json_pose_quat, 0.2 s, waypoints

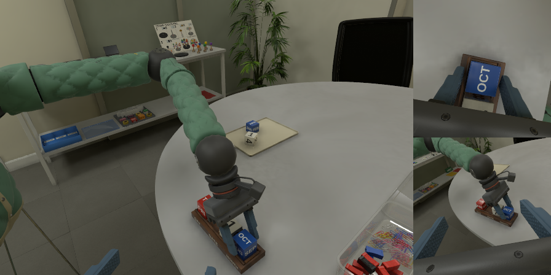R 579 -274 267, 35 90 -28, 93 -36 1, 110. L 727 -98 47, 19 -38 -90, -89 -45 0, 54. Base. Camera 631 -442 535, 8 86 -51, 99 -13 -7
{"right": {"position": [0.579, -0.274, 0.267], "rotation": [0.338, -0.658, -0.454, -0.497], "gripper": 0.110}, "left": {"position": [0.727, -0.098, 0.047], "rotation": [0.114, 0.832, -0.510, 0.187], "gripper": 0.054}, "base": [0.000, 0.000, 0.000]}

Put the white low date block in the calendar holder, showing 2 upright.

{"right": {"position": [0.578, -0.274, 0.267], "rotation": [0.337, -0.658, -0.455, -0.497]}, "left": {"position": [0.727, -0.097, 0.058], "rotation": [0.113, 0.834, -0.507, 0.187]}}
